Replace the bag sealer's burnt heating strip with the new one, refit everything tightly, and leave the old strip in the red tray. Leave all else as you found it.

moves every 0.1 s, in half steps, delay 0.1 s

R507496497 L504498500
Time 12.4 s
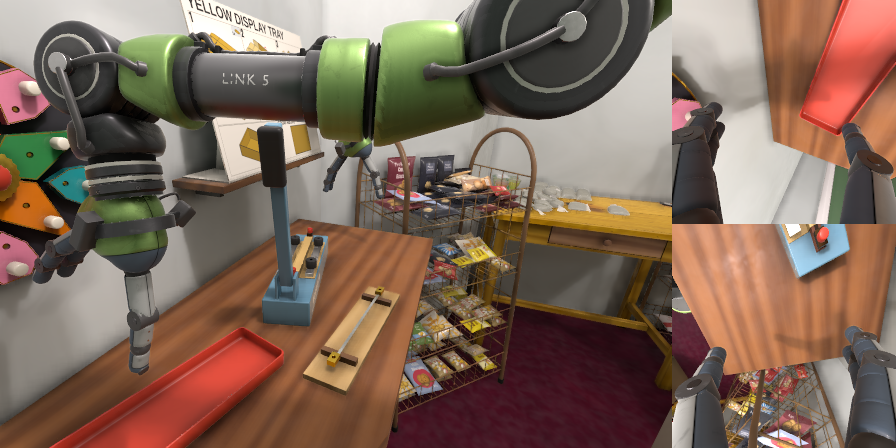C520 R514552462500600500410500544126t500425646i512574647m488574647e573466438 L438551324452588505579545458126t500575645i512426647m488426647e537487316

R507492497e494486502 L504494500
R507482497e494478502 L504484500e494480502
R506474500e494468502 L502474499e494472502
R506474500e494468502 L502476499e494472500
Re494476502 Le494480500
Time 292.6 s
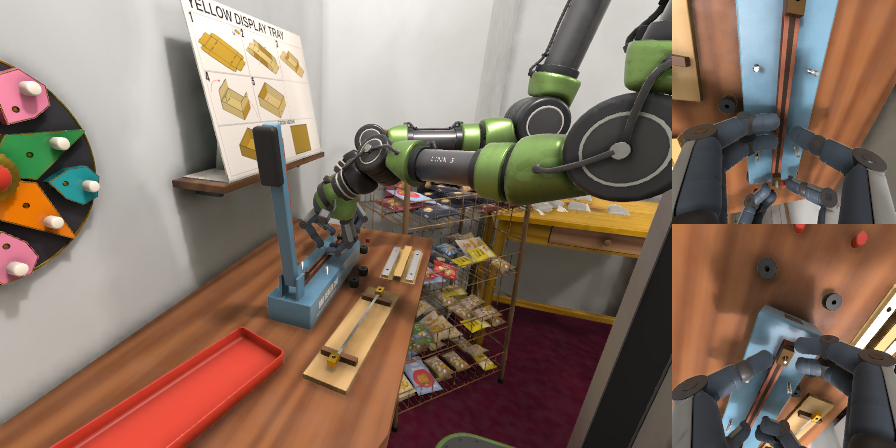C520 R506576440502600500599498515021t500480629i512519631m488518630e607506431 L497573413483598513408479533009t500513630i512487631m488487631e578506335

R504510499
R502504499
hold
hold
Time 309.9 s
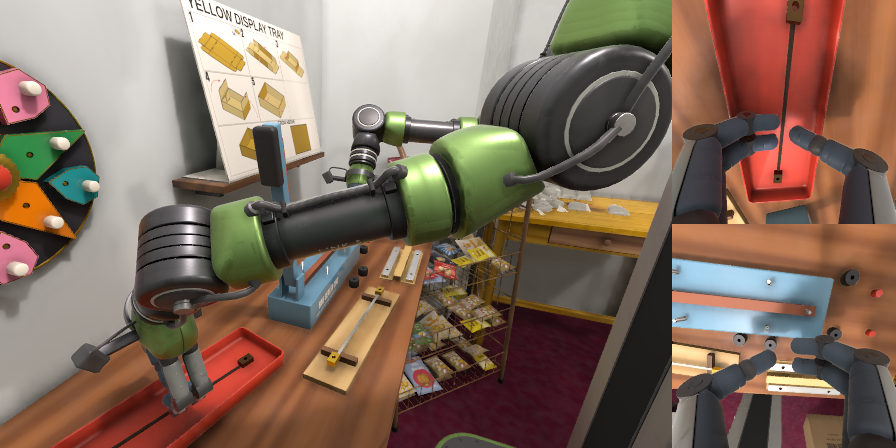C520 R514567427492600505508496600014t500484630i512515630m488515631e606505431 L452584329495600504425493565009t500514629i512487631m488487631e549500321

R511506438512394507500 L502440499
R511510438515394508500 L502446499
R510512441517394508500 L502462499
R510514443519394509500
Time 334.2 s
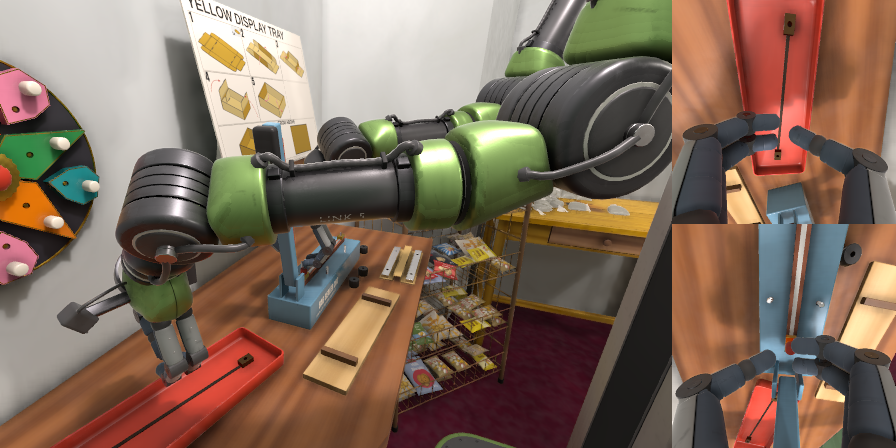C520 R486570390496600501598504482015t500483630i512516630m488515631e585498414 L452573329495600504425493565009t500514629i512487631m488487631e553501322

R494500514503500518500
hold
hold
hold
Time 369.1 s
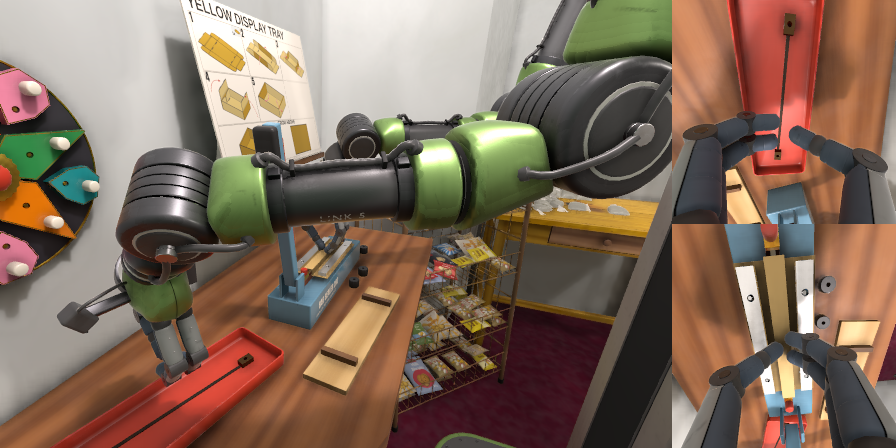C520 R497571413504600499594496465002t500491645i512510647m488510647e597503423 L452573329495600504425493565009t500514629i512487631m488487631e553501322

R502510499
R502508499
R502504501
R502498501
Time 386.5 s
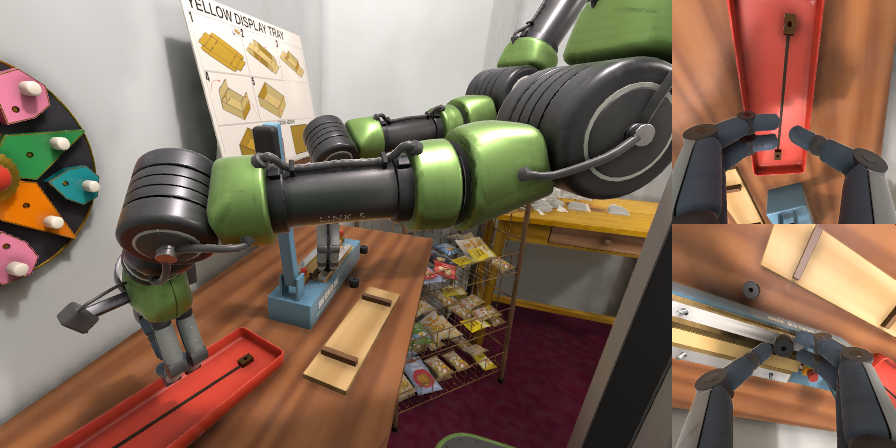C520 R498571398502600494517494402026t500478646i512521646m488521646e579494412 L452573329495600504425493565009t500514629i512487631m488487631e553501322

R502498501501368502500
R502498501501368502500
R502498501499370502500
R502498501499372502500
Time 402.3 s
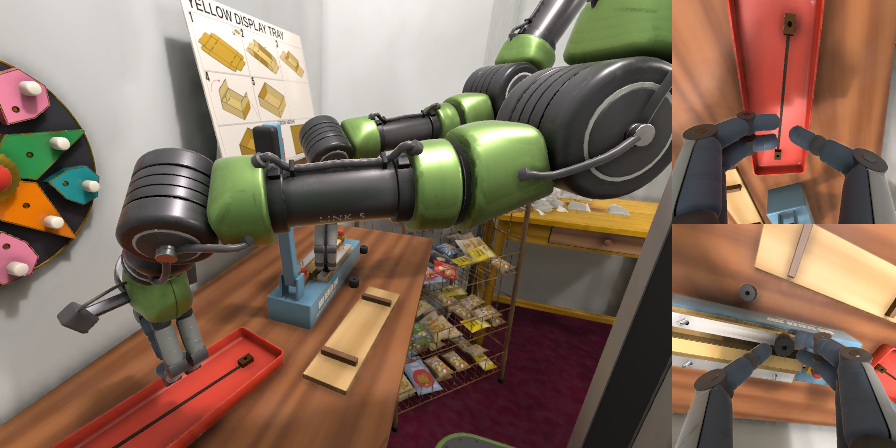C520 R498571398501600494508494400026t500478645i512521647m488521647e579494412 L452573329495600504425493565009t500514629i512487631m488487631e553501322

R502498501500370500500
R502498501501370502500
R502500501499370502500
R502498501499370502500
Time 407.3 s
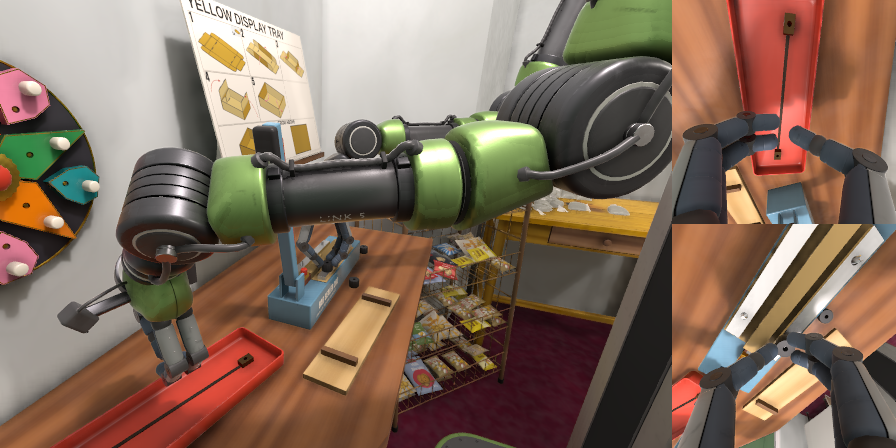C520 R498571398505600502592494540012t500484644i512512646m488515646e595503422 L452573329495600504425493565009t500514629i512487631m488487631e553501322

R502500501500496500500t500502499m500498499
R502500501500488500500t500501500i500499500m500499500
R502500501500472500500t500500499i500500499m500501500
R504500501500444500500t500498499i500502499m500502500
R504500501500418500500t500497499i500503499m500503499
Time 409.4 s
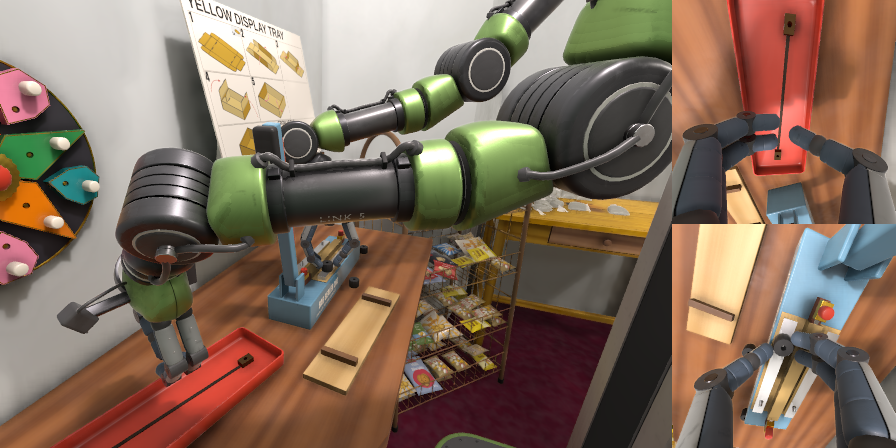C520 R499572398495600499401495484021t500480644i512516645m488519646e563483414 L452573329495600504425493565009t500514629i512487631m488487631e553501322

R505498503500372500500
R503498503502372499500t500501499
R503498503502372499500t500501500
R501498502501372502500i500501500
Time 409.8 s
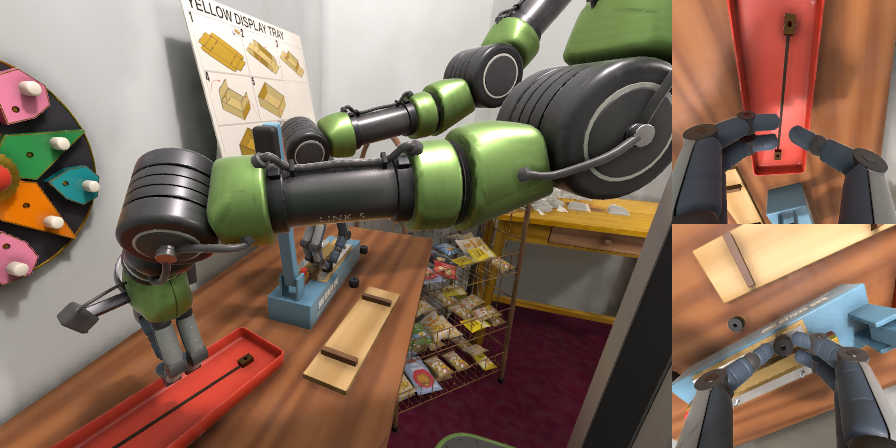C520 R499572398497600495439494421020t500480644i512516645m488519646e568487411 L452573329495600504425493565009t500514629i512487631m488487631e553501322

R502498501501372502500
R503498503501388502500
R505498503502426501500
R503498503
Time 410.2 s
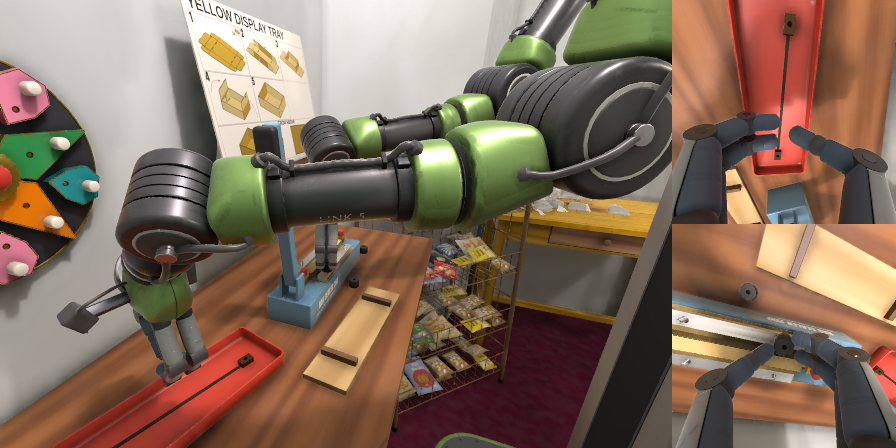C520 R498572398501600494508494401020t500480644i512517645m488519646e579494412 L452573329495600504425493565009t500514629i512487631m488487631e553501322

Rt500499500i500503500m500501500
Rt500498501i500503501m500502501
Ri500503501
Rt500500501i500500501m500499501
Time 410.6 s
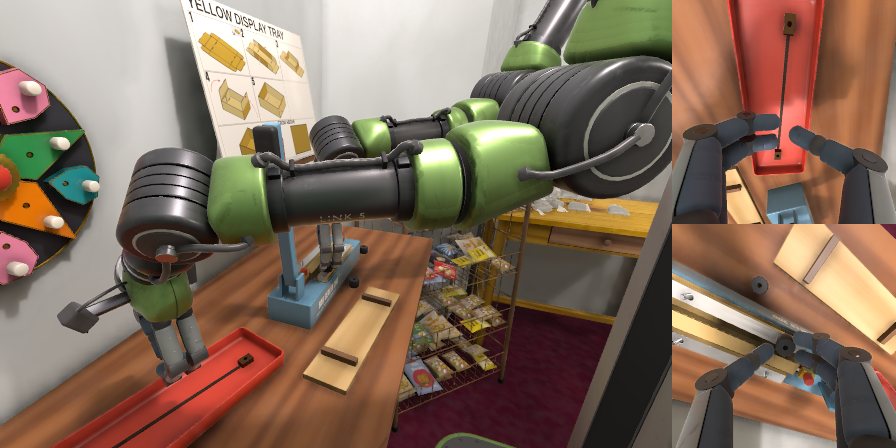C520 R498571398501600495523495403022t500480645i512519645m488519646e581496413 L452573329495600504425493565009t500514629i512487631m488487631e553501322

R504498501t500504500i500496500m500495500
R504496501500502500500i500496500
R504496499500520500500t500505500i500496500m500494500
R502496499500544500500t500504500i500496500
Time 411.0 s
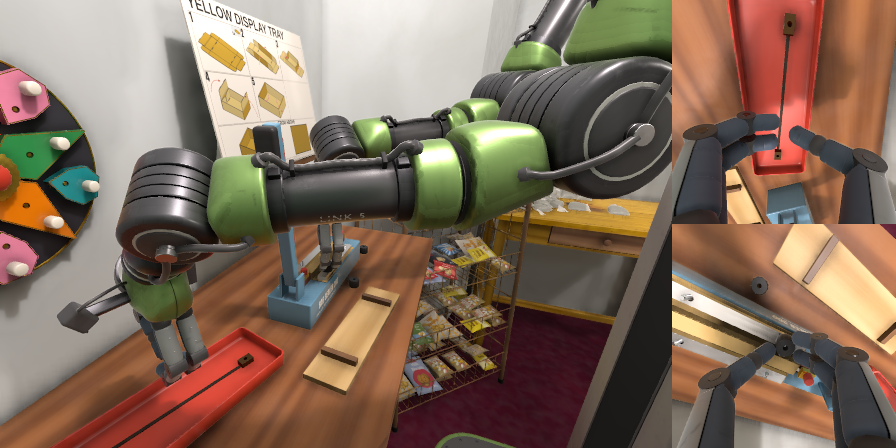C520 R499571398501600495522495403017t500482645i512517646m488517647e582496413 L452573329495600504425493565009t500514629i512487631m488487631e553501322

R502498499500578500500t500505498i500497499m500496498
R504498501500604500500t500511495i500494497m500492496
R504498501500622500500t500517492i500490496m500489495
R504498499500630500500t500519491i500489495m500488495
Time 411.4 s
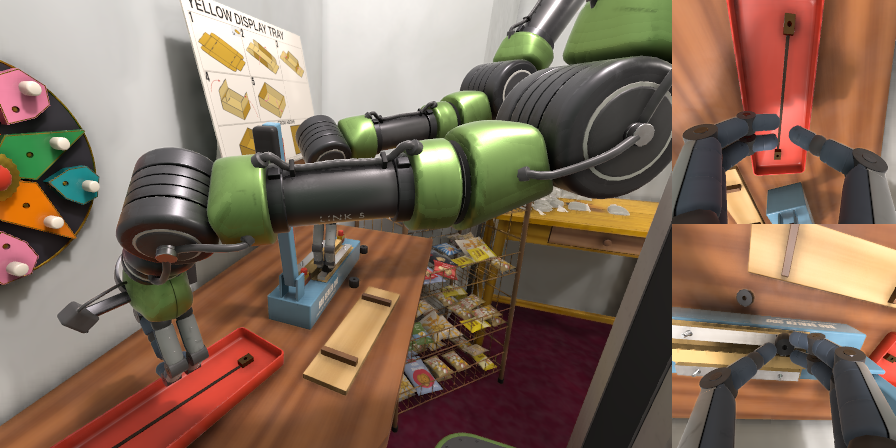C520 R499571398499600495477495403013t500484645i512514645m488513646e576492411 L452573329495600504425493565009t500514629i512487631m488487631e553501322

R504498499499634498500i500489496
R504498499499634498500t500513495i500493498m500492497
R504502499499634498500t500506498i500496498m500496498
R503502497499634498500i500495498m500495498
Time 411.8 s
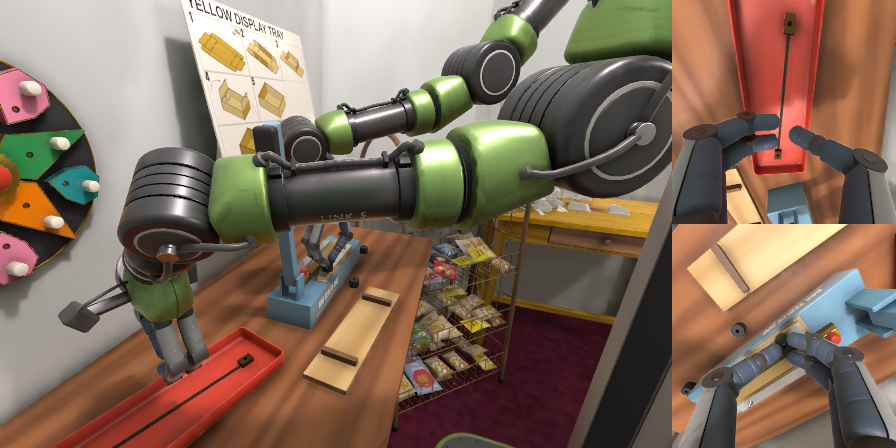C520 R499571398495600497415495447005t500489642i512512645m488510645e566485411 L452573329495600504425493565009t500514629i512487631m488487631e553501322

R503502497500634500500t500507498i500494498
R503504497498632501500t500508497m500494498
R503504497498612501500t500509496i500493497
R501504498498584501500t500510496m500493497
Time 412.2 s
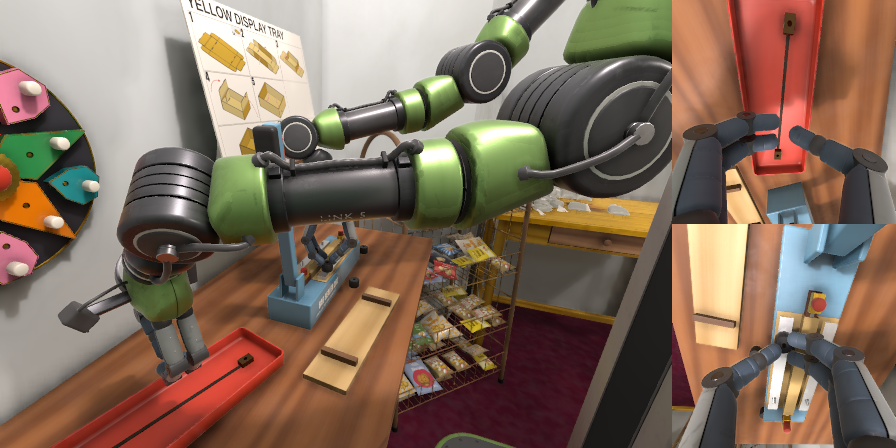C520 R499570398495600502402495521005t500489642i512512645m488510645e564484416 L452573329495600504425493565009t500514629i512487631m488487631e553501322

R501506496498560501500t500510496i500491497
R501504498498550501500t500511495i500491496m500491496
R501504498499546502500t500512495
R502504499499546502500i500490496m500489495
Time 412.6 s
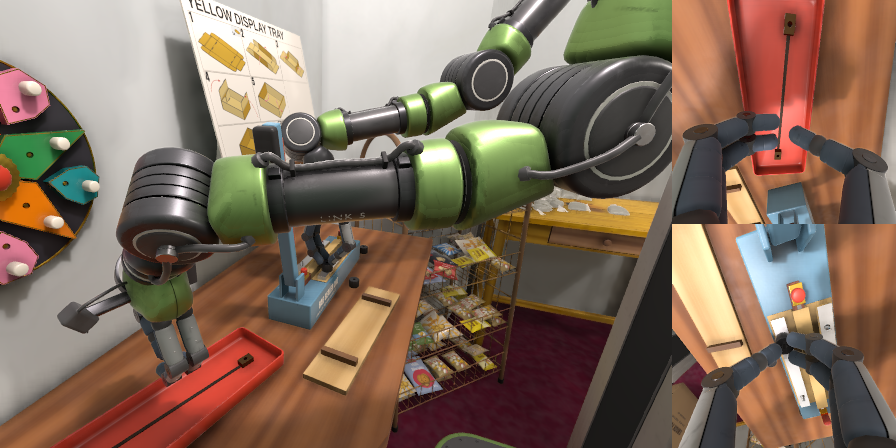C520 R499570398497600503417495555005t500489642i512511645m488512645e567487419 L452573329495600504425493565009t500514629i512487631m488487631e553501322

R502504499499546502500t500513495m500488495
R502504501498546501500t500514494i500490495m500486494
R502504501500546500500
R503506503500546500500
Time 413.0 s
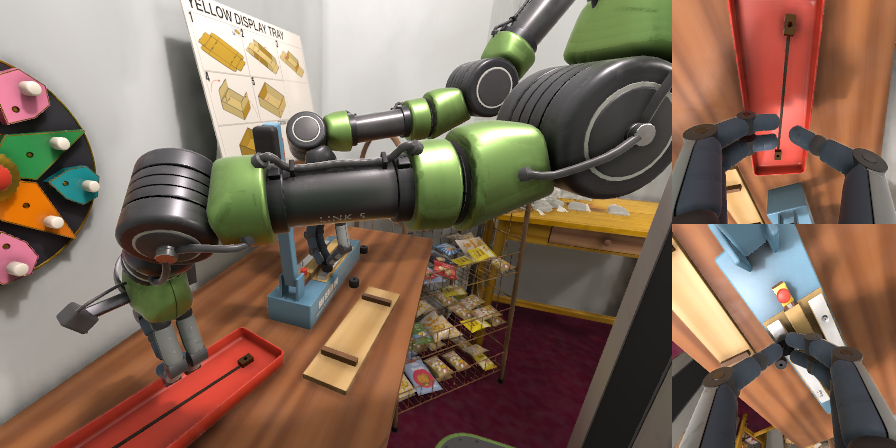C520 R499570397497600504434495575005t500490642i512510645m488513646e571490420 L452573329495600504425493565009t500514629i512487631m488487631e553501322

R503504503501546502500
R503504503501548502500
R502498501500496500500
hold
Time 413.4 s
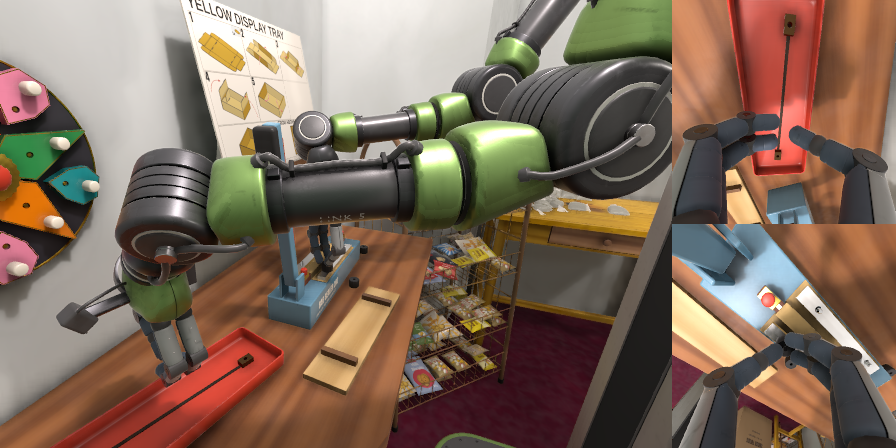C520 R498571397498600505455495589004t500490642i512509644m488514646e574493421 L452573329495600504425493565009t500514629i512487631m488487631e553501322

hold
hold
hold
R503498503501516502500
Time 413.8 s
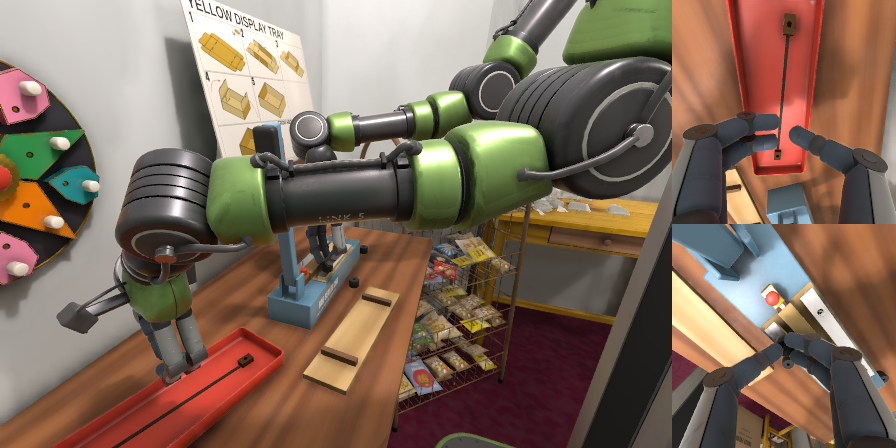C520 R498570397499600504446496584004t500490642i512509644m488514646e573492421 L452573329495600504425493565009t500514629i512487631m488487631e553501322

R503498503500534500500t500516491i500489495m500482492
R502498501500548500500t500517491i500488495
R502498501500550500500
R505498503500536500500
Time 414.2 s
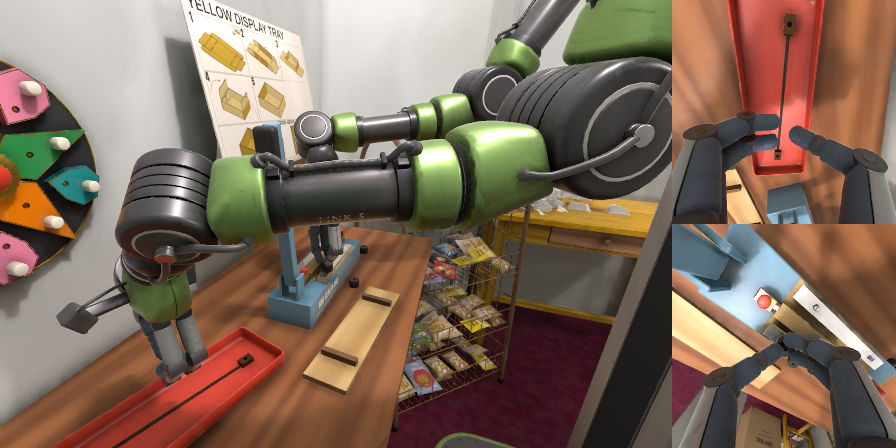C520 R498570397499600505462495592004t500490642i512508644m488514646e575493422 L452573329495600504425493565009t500514629i512487631m488487631e553501322

R505500503498520501500
hold
hold
hold
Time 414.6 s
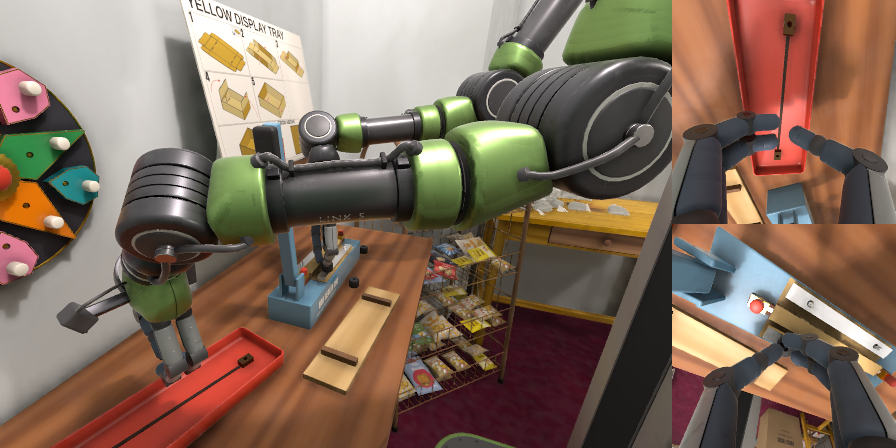C520 R498570397500600504473496596003t500490642i512507644m488514646e577495422 L452573329495600504425493565009t500514629i512487631m488487631e553501322

R507500504501494502500t500515492i500492495m500483492
R510500505501480502500t500505498i500501499m500493497
R510500505501452502500t500492502i500511502m500503500
R511500507501422502500t500488503i500514503m500507501
R510502505500394500500t500486503i500515503m500509501
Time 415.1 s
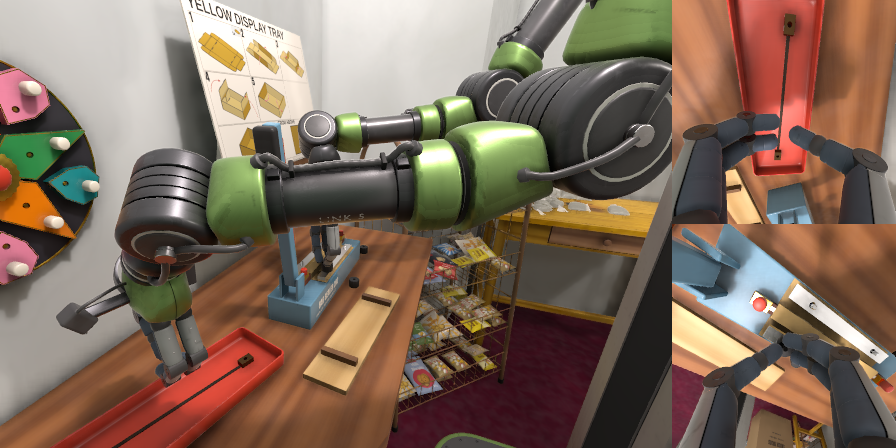C520 R498570397498600505463495593005t500489642i512508644m488513645e577494422 L452573329495600504425493565009t500514629i512487631m488487631e553501322

R505502503500378500500t500488503i500508501m500506501
R502498501500370500500t500494502
R502498499500368500500t500500501
R504498501499368498500t500502500
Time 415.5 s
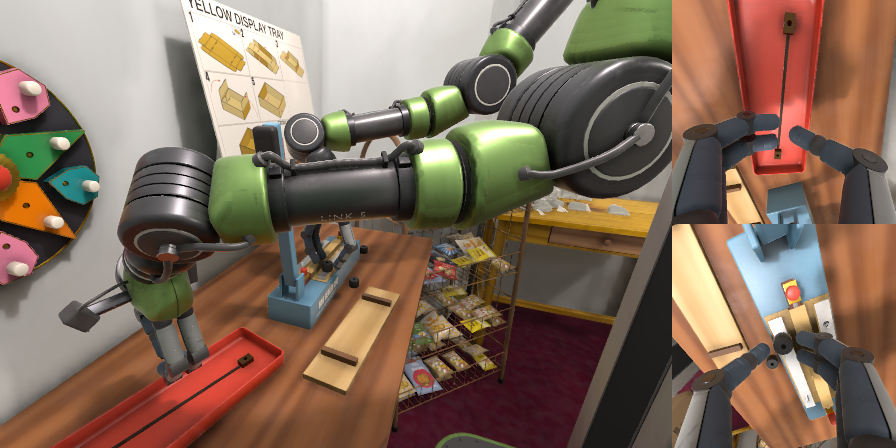C520 R499571398495600503414494550029t500475646i512522646m488521646e568488419 L452573329495600504425493565009t500514629i512487631m488487631e553501322

R506498500501368498500t500503499i500499500
R505498503502368499500
R505498503502368499500
R503498503500368500500
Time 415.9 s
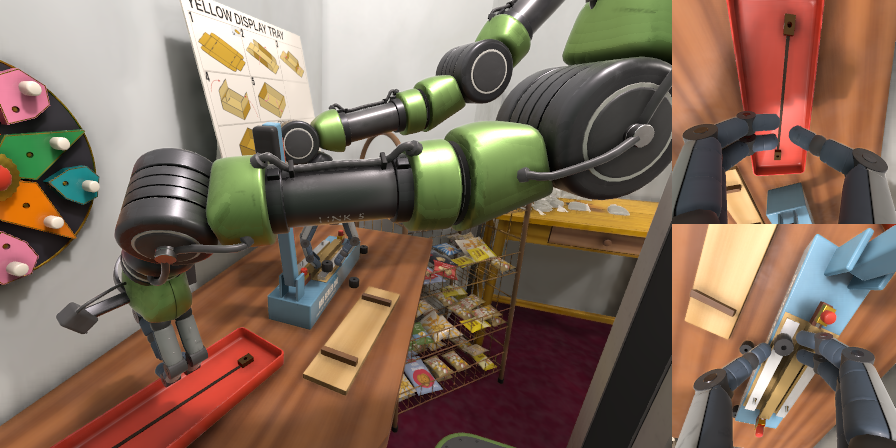C520 R499571398494600498403494474027t500477645i512521646m488521646e564484414 L452573329495600504425493565009t500514629i512487631m488487631e553501322

R503498503502374499500
R505500503502410499500
R505498503502452499500
hold
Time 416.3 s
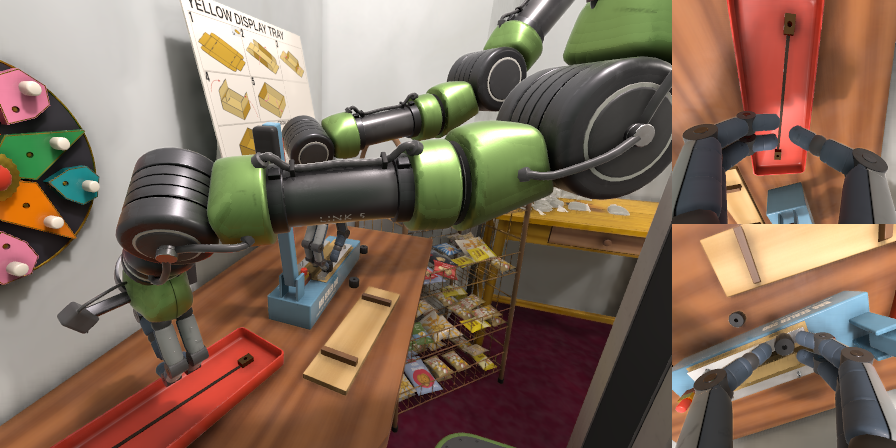C520 R499571398497600495444494417026t500478645i512521646m488521646e570488411 L452573329495600504425493565009t500514629i512487631m488487631e553501322

hold
hold
hold
Rt500504500i500496500m500495500
R504498499
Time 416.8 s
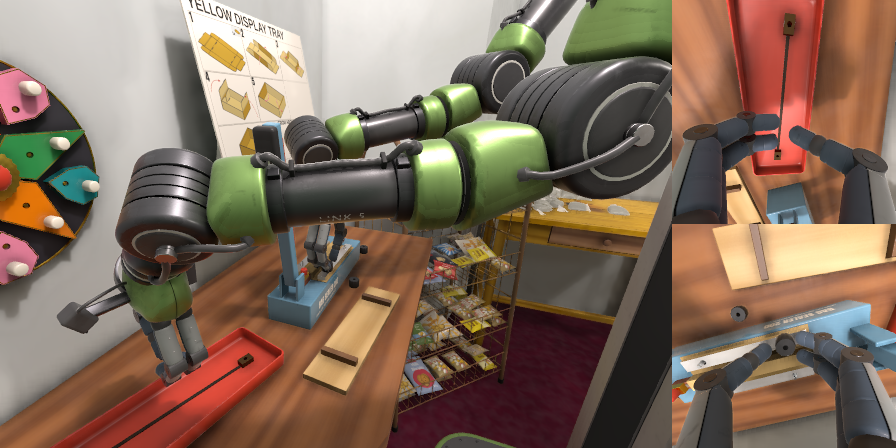C520 R499571398497600496450495413026t500478645i512521646m488521646e570489411 L452573329495600504425493565009t500514629i512487631m488487631e553501322

Rt500504500i500496500m500495500
Rt500504500i500496500m500495500
Rt500504500i500496500
Rt500503499i500498500m500498499
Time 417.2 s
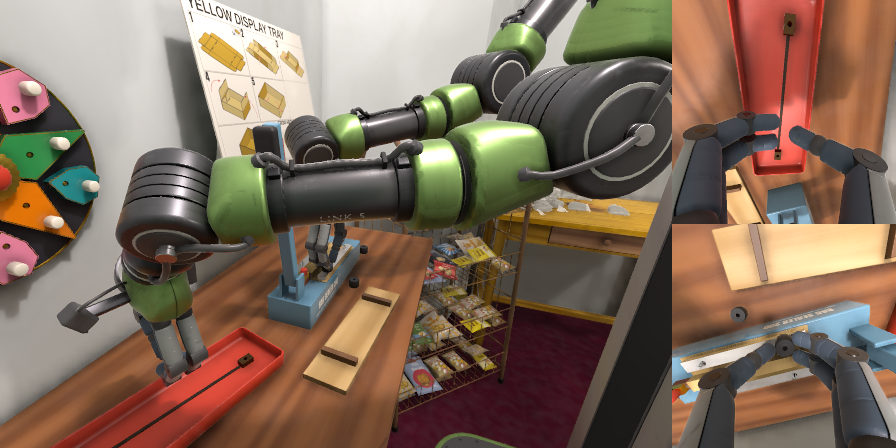C520 R499571398497600496450495414017t500482645i512517646m488516647e571489411 L452573329495600504425493565009t500514629i512487631m488487631e553501322

Rt500510496i500494498m500492497
Rt500517492i500489495m500487494
R502500501500514500500t500518491i500487494m500485494
R502500501500536500500t500513495i500491497m500489496
R502500499500568500500t500508498i500496500m500492498
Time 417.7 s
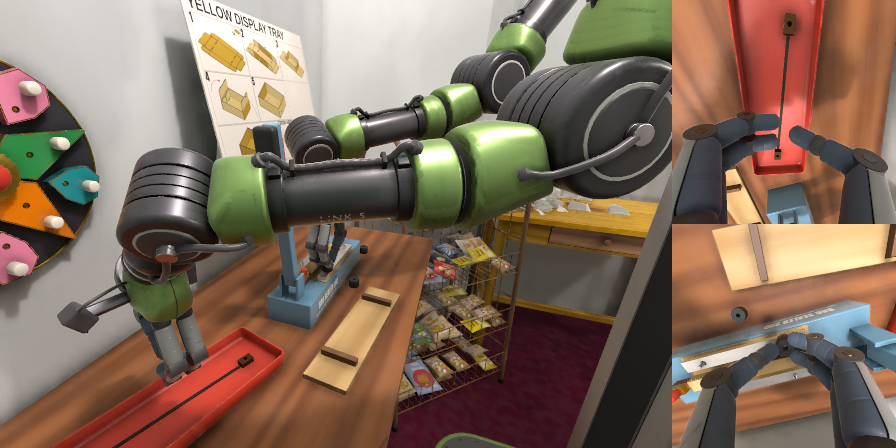C520 R499571398497600496449495414010t500486644i512512645m488514646e570488411 L452573329495600504425493565009t500514629i512487631m488487631e553501322

R504502499500598500500t500503500i500497500m500495499
R504504499500620500500t500504499i500497499
R504506499498630501500t500505498i500496498m500495498
R506506498498620499500t500506498
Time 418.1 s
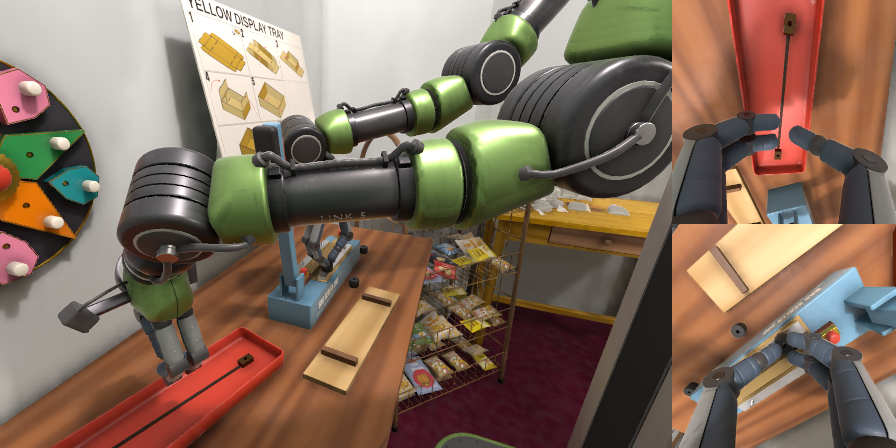C520 R499570398495600498414495449005t500489643i512511645m488510645e565485412 L452573329495600504425493565009t500514629i512487631m488487631e553501322

R505506496498592499500t500507498i500494497m500496498
R505506496499568498500t500508497i500493497m500496498
R505506496500552500500t500508497m500495498
R503506497498548501500t500509497i500492497m500494498
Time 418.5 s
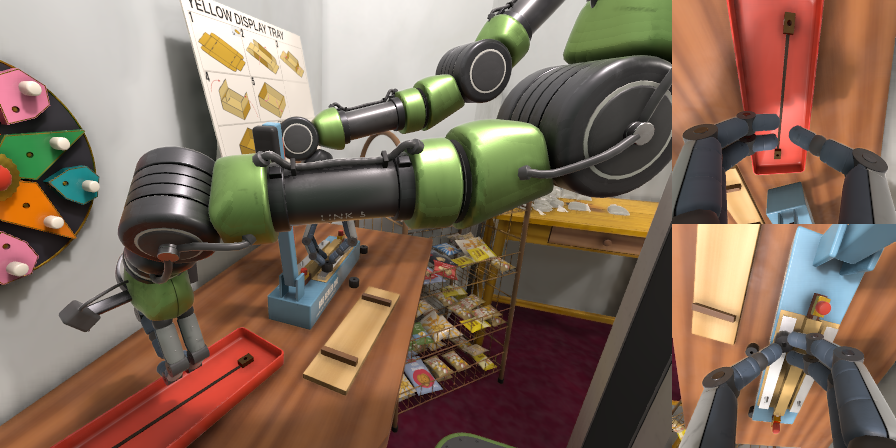C520 R499570398495600501400495505005t500489642i512513645m488509645e564484415 L452573329495600504425493565009t500514629i512487631m488487631e553501322

R503506497498546501500i500491497m500492497
R503506497498546501500t500510496i500491496m500491496
R502498501500498500500t500511495i500490496
hold
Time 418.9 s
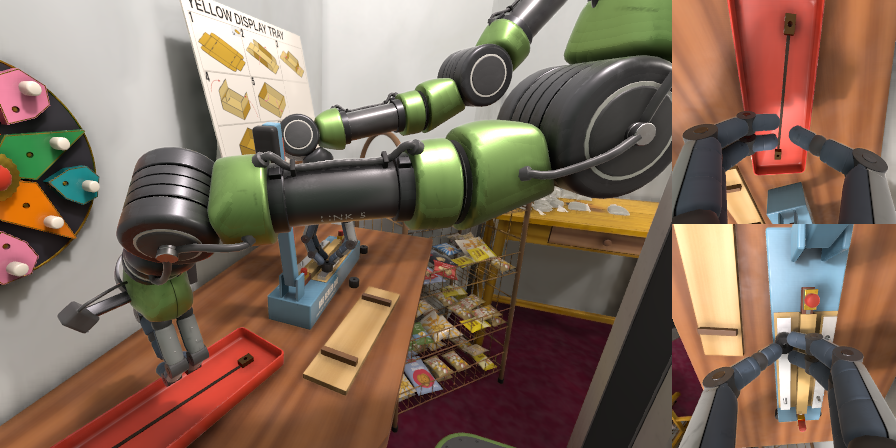C520 R499570398495600502405495531005t500489643i512512645m488511646e565486417 L452573329495600504425493565009t500514629i512487631m488487631e553501322

Rt500513494i500489495m500488495
hold
Rt500514493i500488494m500487494
hold
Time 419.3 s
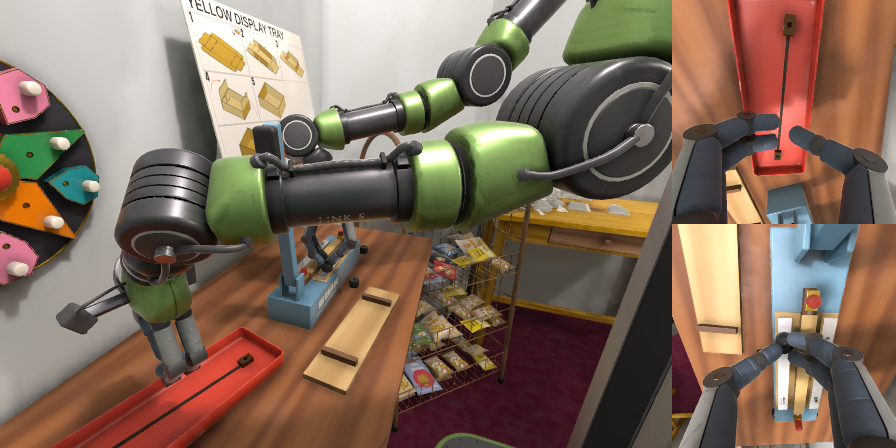C520 R499570398496600502403495524005t500489643i512512645m488511645e565486417 L452573329495600504425493565009t500514629i512487631m488487631e553501322

R502500501500512500500t500516493i500487494m500486494
R502500501500530500500t500516492i500486493m500486493
R502500501500544500500t500517491i500485493m500485493
R502500501501550502500t500518491
R503498503501540502500t500518490m500483492
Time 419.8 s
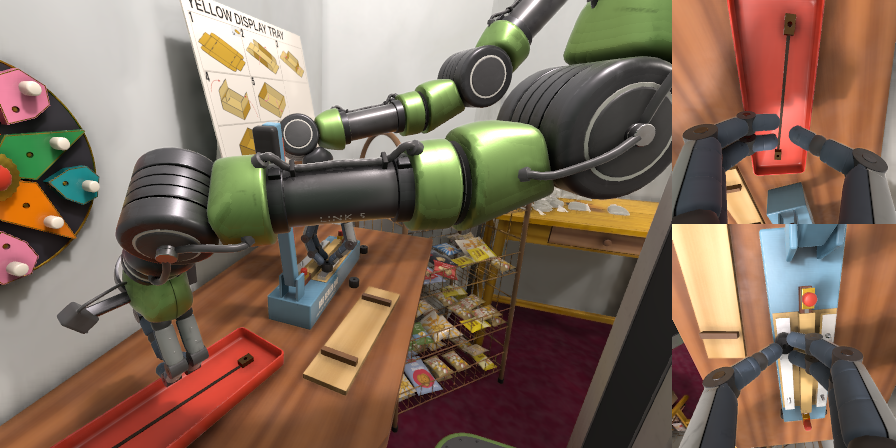C520 R499570398496600502407495537005t500489643i512511645m488512646e566486418 L452573329495600504425493565009t500514629i512487631m488487631e553501322

R503498503500524500500t500519490i500485493
R504498505500512500500
hold
hold
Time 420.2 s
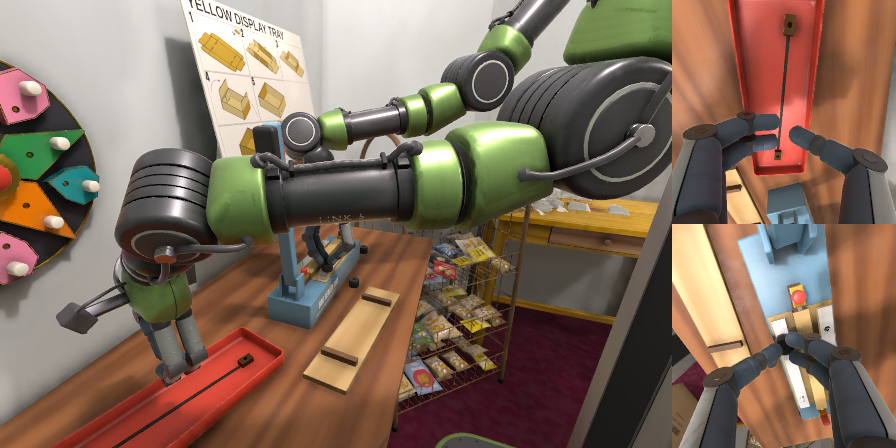C520 R499570397496600503415495552005t500489642i512510645m488512646e568488419 L452573329495600504425493565009t500514629i512487631m488487631e553501322

hold
R502498501500500500500
hold
hold
hold
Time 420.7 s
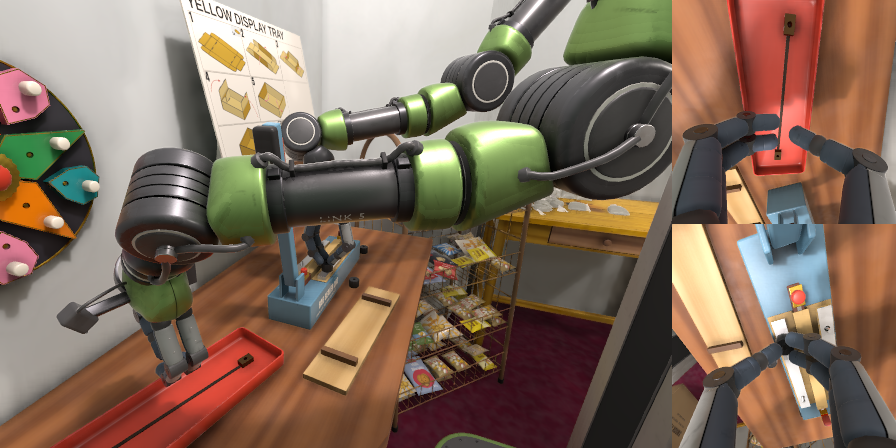C520 R499570397496600503415495552005t500489642i512510645m488512646e568488419 L452573329495600504425493565009t500514629i512487631m488487631e553501322

R502498501500500500500
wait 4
Rt500514493i500490495m500486494
Rt500501499i500501499m500498498
Rt500490503i500510501m500508501
Rt500487503i500512501m500510501
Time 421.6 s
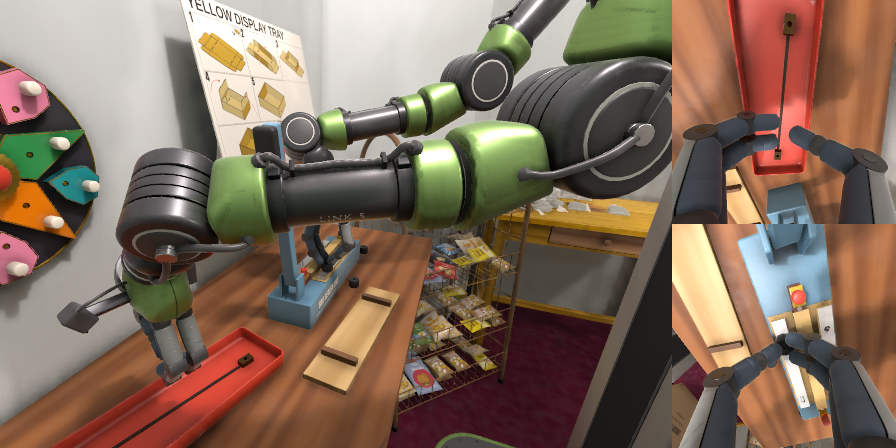C520 R499570397496600503414495552005t500489642i512510645m488512646e567488419 L452573329495600504425493565009t500514629i512487631m488487631e553501322

Rt500485504i500512502m500511502
Rt500492502i500506501m500506501
Rt500498500m500502500
hold
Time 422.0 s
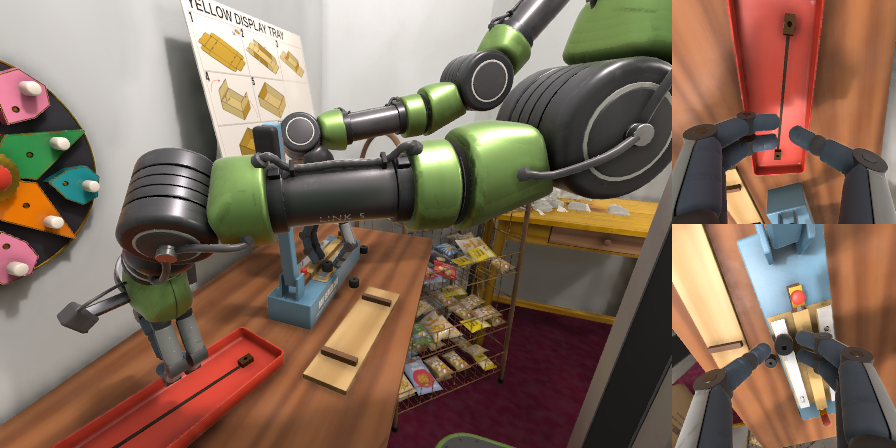C520 R499570397496600503415495552029t500476646i512522647m488522647e567488419 L452573329495600504425493565009t500514629i512487631m488487631e553501322

R505496503
R506492505501502502500
R506486505
R503478503
R490466509501500504500
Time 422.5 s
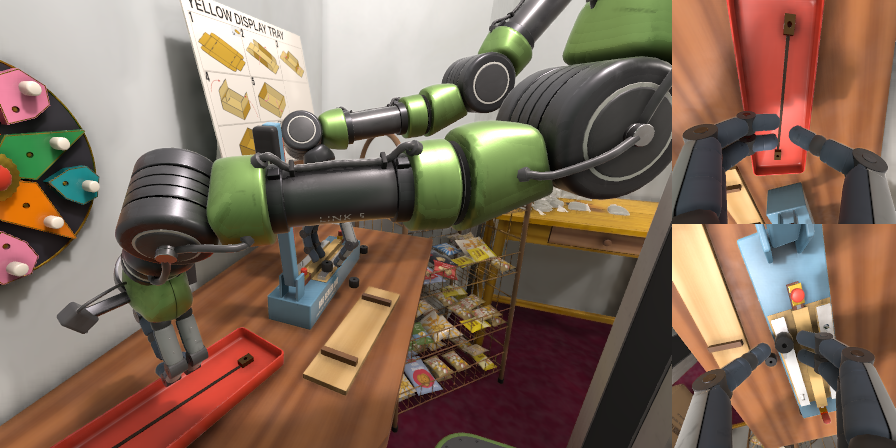C520 R499569398496600503415495553029t500476645i512522647m488522647e569489419 L452573329495600504425493565009t500514629i512487631m488487631e553501322

R475458522504498507500
R453466547511478509500
R436482571517452509500
R442496580520426503500
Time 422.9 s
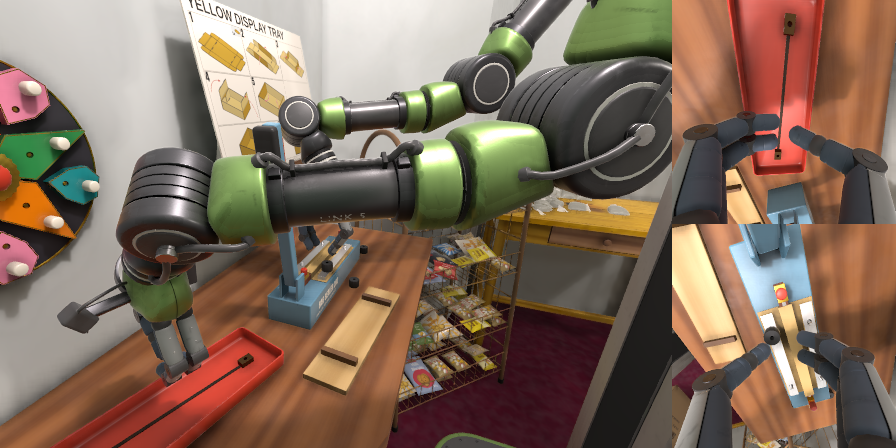C520 R495564401492600505414491550029t500476645i512522647m488522647e568488420 L452573329495600504425493565009t500514629i512487631m488487631e553501322

R460500575518408497500
R482500566516398489500
R499500559512394486500
R509498558512392484500
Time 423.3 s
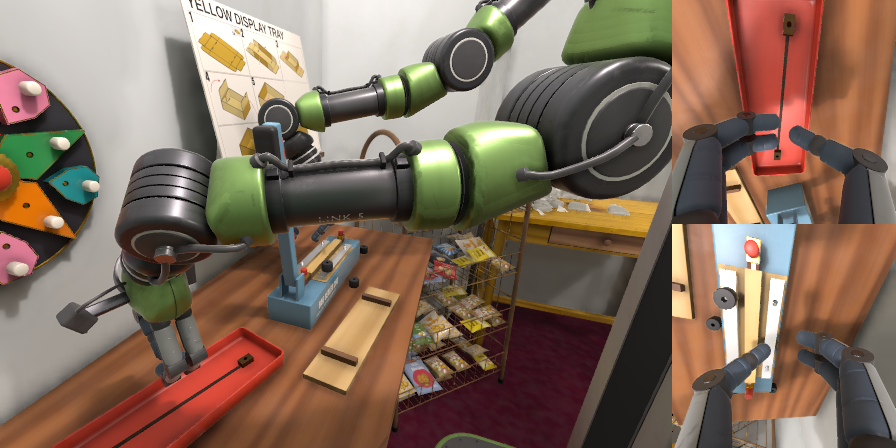C520 R486564414488599510401488502029t500476645i512522647m488522647e557479419 L452574329495600504425493565009t500514629i512487631m488487631e553501322

R515496558509392483500
R520496561508392483500
R521494565504392484500
R527494571500392485500
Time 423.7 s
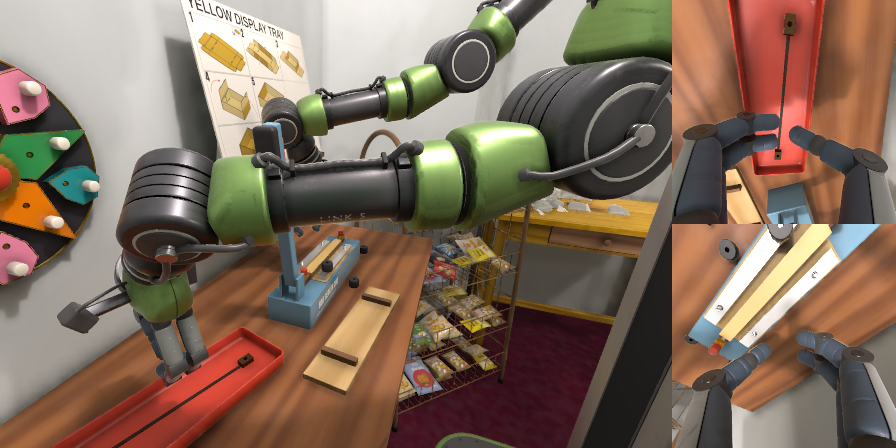C520 R487563424491599509418498442029t500476645i512522647m488522647e560481419 L452573329495600504425493565009t500514629i512487631m488487631e554501322

R532490578498394486500
R536492585497392488500
R537494589493392492500
R537502591492392494500
